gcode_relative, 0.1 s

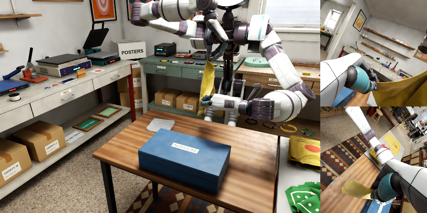R 578 22 1223, 23 -30 -93, -4 95 -31, 0, tips 16 49 154, 26 62 154, 6 65 155. L 725 54 1044, -56 -73 -38, -68 67 -29, 0, tips 21 -52 154, 32 -67 156, 6 -62 154. Base. Camera 1655 294 1456, -80 -42 -42, -45 89 -2

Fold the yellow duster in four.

T1 G91 G1 X-4.5 Y0.5 Z-2.7 A0.8 B-0.2 C0.1 S0.0
T2 G91 G1 X0.8 Y0.0 Z2.6 A1.5 B-1.8 C-1.6 S0.0
